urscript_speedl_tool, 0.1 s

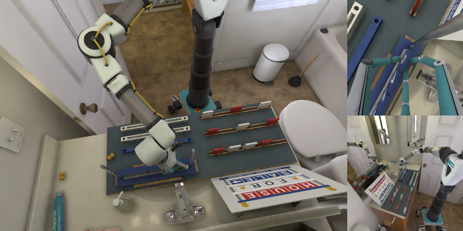R -12 851 199, 31 95 6, 16 1 -99, 18, tips 0 -18 198, 11 9 197, -11 9 198. Base. Camera 945, -4 88 47, 100 5 0

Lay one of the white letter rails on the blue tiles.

speedl(in_tool([0.000, 0.000, 0.000, 0.00, 0.00, 0.00]), a=5)
rq_move(218)
set_thumb([0.000, 0.000, 0.000])
set_index([0.000, 0.000, 0.000])
set_middle([0.000, 0.000, 0.000])
set_base([0.000, 0.000, 0.00])
